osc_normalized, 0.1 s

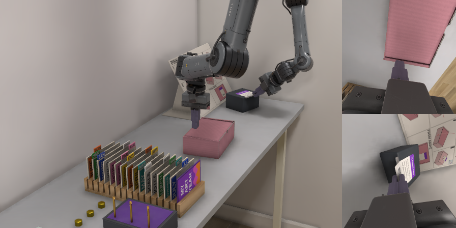R 132 -476 870, 66 -38 -65, 56 -32 76, 4. L 275 55 902, 3 0 -100, -100 6 -3, 0. Base. Camera -181 1647 1552, 31 -89 -34, -95 -32 -3

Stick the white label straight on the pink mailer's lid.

[0.003, -0.002, 0.007, 0.000, 0.000, 0.000, 1.00, 0.000, 0.000, 0.000, 0.000, 0.000, 0.000, 1.00, 0.000, 0.000, 0.000]
